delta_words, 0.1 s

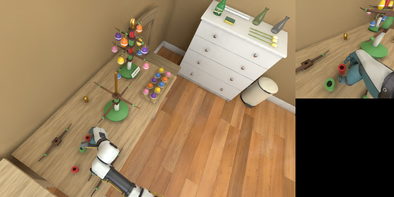R -176 867 257, -57 82 0, -1 0 100, 30, tips 15 16 124, 15 78 126, 6 43 74, -10 40 66, -21 39 60. Base. Camera 904, 14 84 52, 99 -16 0

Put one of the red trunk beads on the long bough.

R left 3 down 5 tipaway 0 open 1t500500500i500501500m500500500r500500500l500500500 B500500500
